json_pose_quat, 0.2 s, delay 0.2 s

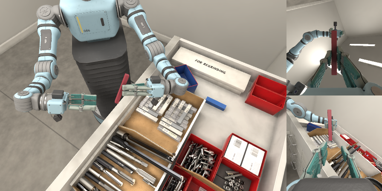R 569 -41 237, 12 96 -24, 91 -1 42, 42. L 540 104 254, -4 -98 18, 90 3 43, 15. Camera 954 93 839, -53 10 -84, 21 98 -1
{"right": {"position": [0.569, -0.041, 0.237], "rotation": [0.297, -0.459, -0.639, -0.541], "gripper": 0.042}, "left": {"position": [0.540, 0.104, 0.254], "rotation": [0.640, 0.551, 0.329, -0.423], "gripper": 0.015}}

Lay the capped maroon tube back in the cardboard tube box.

{"right": {"position": [0.586, -0.107, 0.229], "rotation": [0.255, -0.509, -0.619, -0.541]}, "left": {"position": [0.553, 0.111, 0.206], "rotation": [0.536, 0.688, 0.385, -0.302], "gripper": 0.000}}
